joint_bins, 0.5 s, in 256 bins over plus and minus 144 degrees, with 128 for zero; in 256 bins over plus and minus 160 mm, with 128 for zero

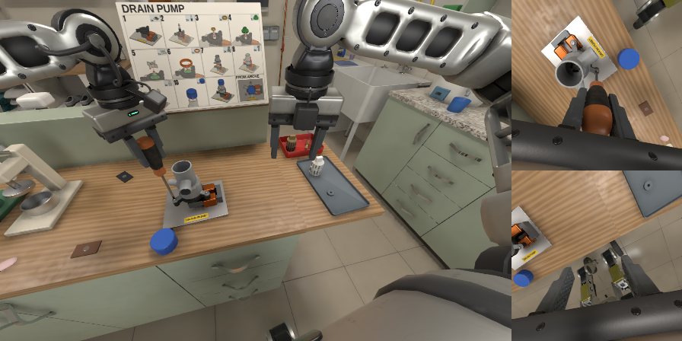R joints 109 54 -88 121 109 -99 92, 352 -197 252, 0 0 -100, -40 -91 0, 68. L joints 104 25 -93 85 -76 94 95, 473 87 227, -3 -1 -100, -57 82 0, 29. Torso joints 452. Base. Head -20 44. Camera 117 -28 469, 68 -25 -69, -34 -94 0

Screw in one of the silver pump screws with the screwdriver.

128 128 128 128 128 128 128 157 126 128 131 128 125 131 74 0 128 128 128 128 128 128
